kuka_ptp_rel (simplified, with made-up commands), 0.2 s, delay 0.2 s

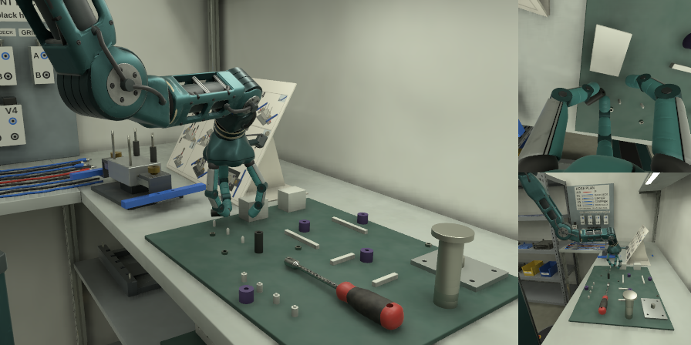R joints 26 18 72 35 -70 117, 503 -143 43, 0 0 -100, -86 -51 0, 34, tips 0 -18 154, 38 22 152, -11 6 151. Torso joints 845. Base. Camera -393 -400 361, 94 21 -26, 22 -98 0

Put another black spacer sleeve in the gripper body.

PTP_REL {A1 0.05, A2 -0.03, A3 3.12, A4 -0.43, A5 -2.61, A6 1.73}
GRIP(29.5)
